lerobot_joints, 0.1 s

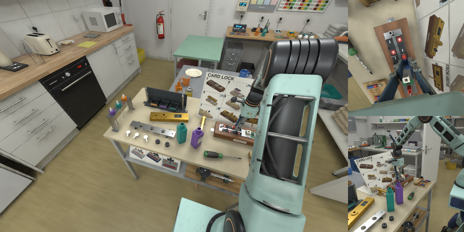R joints -5 43 -15 91 14 48 74, 572 -57 73, 0 0 -100, 100 0 0, 18. Torso joints 406. Base. Camera -5 159 681, 65 20 -73, 30 -95 0
{"j1.pos": -4.6, "j2.pos": 42.9, "j3.pos": -15.5, "j4.pos": 90.7, "j5.pos": 14.4, "j6.pos": 48.4, "j7.pos": 73.5, "grip.pos": 13, "t1.pos": 405.5, "forward.pos": 0.0, "left.pos": 0.0, "turn_left.pos": 0.0}

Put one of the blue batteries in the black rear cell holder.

{"j1.pos": -4.1, "j2.pos": 40.7, "j3.pos": -15.1, "j4.pos": 92.2, "j5.pos": 13.3, "j6.pos": 49.0, "j7.pos": 70.6, "grip.pos": 13, "t1.pos": 405.5, "forward.pos": 0.0, "left.pos": 0.0, "turn_left.pos": 0.0}
